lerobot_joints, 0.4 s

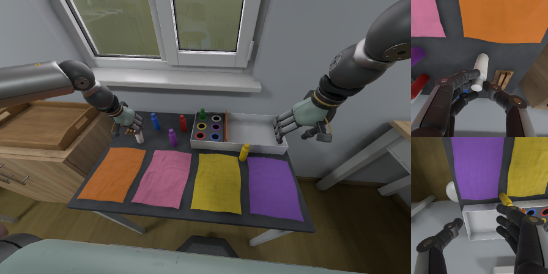R joints 149 45 -130 125 -70 25 73, 467 -247 231, 17 0 -98, 1 100 0, 62, tips 0 -41 145, 23 39 146, 0 39 146, -23 39 146. L joints 122 62 -125 107 -65 -2 43, 578 376 103, 34 0 -94, 1 100 0, 15, tips 0 13 143, 23 -8 144, 0 -20 147, -23 -8 144. Torso joints 604. Base. Head 5 48. Camera 133 7 569, 66 6 -75, 9 -100 0
{"right_j1.pos": 149.1, "right_j2.pos": 45.4, "right_j3.pos": -130.1, "right_j4.pos": 124.9, "right_j5.pos": -69.7, "right_j6.pos": 25.3, "right_j7.pos": 72.6, "right_grip.pos": 49, "right_thumb_x.pos": 0.0, "right_thumb_y.pos": -40.6, "right_thumb_z.pos": 144.7, "right_index_x.pos": 23.0, "right_index_y.pos": 39.4, "right_index_z.pos": 146.4, "right_middle_x.pos": 0.0, "right_middle_y.pos": 39.5, "right_middle_z.pos": 146.4, "right_ring_x.pos": -23.0, "right_ring_y.pos": 39.5, "right_ring_z.pos": 146.4, "left_j1.pos": 121.8, "left_j2.pos": 62.1, "left_j3.pos": -125.3, "left_j4.pos": 107.3, "left_j5.pos": -64.6, "left_j6.pos": -2.0, "left_j7.pos": 42.7, "left_grip.pos": 12, "left_thumb_x.pos": 0.0, "left_thumb_y.pos": 13.2, "left_thumb_z.pos": 143.1, "left_index_x.pos": 23.0, "left_index_y.pos": -7.9, "left_index_z.pos": 144.2, "left_middle_x.pos": 0.0, "left_middle_y.pos": -19.8, "left_middle_z.pos": 147.1, "left_ring_x.pos": -23.0, "left_ring_y.pos": -8.0, "left_ring_z.pos": 143.7, "t1.pos": 604.4, "forward.pos": 0.0, "left.pos": 0.0, "turn_left.pos": 0.0, "pan.pos": 4.9, "tilt.pos": 48.0}

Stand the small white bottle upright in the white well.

{"right_j1.pos": 149.1, "right_j2.pos": 45.4, "right_j3.pos": -130.1, "right_j4.pos": 124.9, "right_j5.pos": -69.7, "right_j6.pos": 25.3, "right_j7.pos": 72.6, "right_grip.pos": 50, "right_thumb_x.pos": 0.0, "right_thumb_y.pos": -41.0, "right_thumb_z.pos": 144.6, "right_index_x.pos": 23.0, "right_index_y.pos": 39.8, "right_index_z.pos": 146.4, "right_middle_x.pos": 0.0, "right_middle_y.pos": 39.8, "right_middle_z.pos": 146.4, "right_ring_x.pos": -23.0, "right_ring_y.pos": 39.8, "right_ring_z.pos": 146.4, "left_j1.pos": 122.2, "left_j2.pos": 62.1, "left_j3.pos": -125.1, "left_j4.pos": 107.3, "left_j5.pos": -65.1, "left_j6.pos": -1.6, "left_j7.pos": 42.7, "left_grip.pos": 0, "left_thumb_x.pos": 0.0, "left_thumb_y.pos": 5.1, "left_thumb_z.pos": 140.0, "left_index_x.pos": 23.0, "left_index_y.pos": -7.5, "left_index_z.pos": 144.0, "left_middle_x.pos": 0.0, "left_middle_y.pos": -5.6, "left_middle_z.pos": 142.1, "left_ring_x.pos": -23.0, "left_ring_y.pos": -7.6, "left_ring_z.pos": 143.5, "t1.pos": 604.4, "forward.pos": 0.0, "left.pos": 0.0, "turn_left.pos": 0.0, "pan.pos": 4.9, "tilt.pos": 48.0}
